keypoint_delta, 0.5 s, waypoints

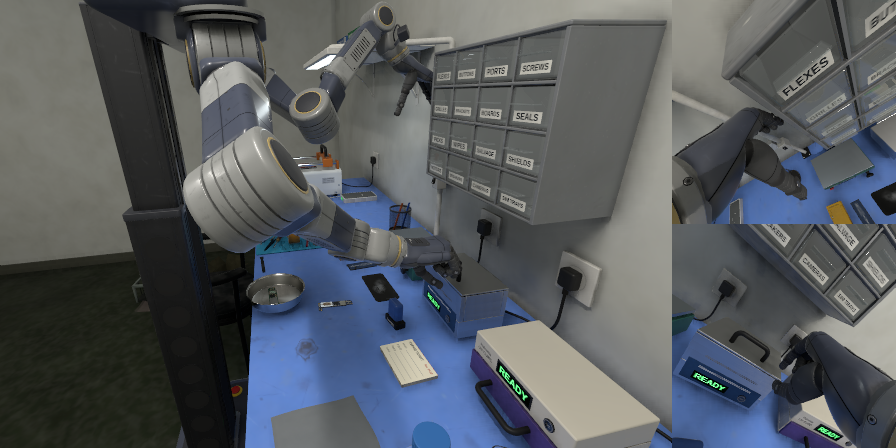R 212 361 599, 51 85 11, 84 -52 17, 9, tips 15 29 124, 16 64 125, 6 44 74, -10 40 66, -21 39 60. L 219 54 943, 0 100 0, -98 0 -20, 96, tips 15 12 123, 21 -106 124, 4 -106 125, -13 -107 122, -28 -104 102. Camera 1259, -1 37 93, 100 3 0

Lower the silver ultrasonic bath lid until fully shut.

R464429493469514493498504499t500489500i500510500m500500500r500500500l500500500 L500500500500500500500500500
